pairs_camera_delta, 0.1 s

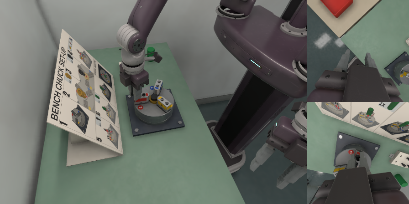R -66 -28 662, -3 64 77, -67 -59 46, 15. L 252 154 396, -26 80 55, -78 -51 37, 48. Base. Camera 624, 4 -63 -77

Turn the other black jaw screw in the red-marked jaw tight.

R: position x=+4 y=+3 z=-1 rotation rx=+0.7 ry=-18.0 rz=-21.5 | L: position x=+0 y=+0 z=+0
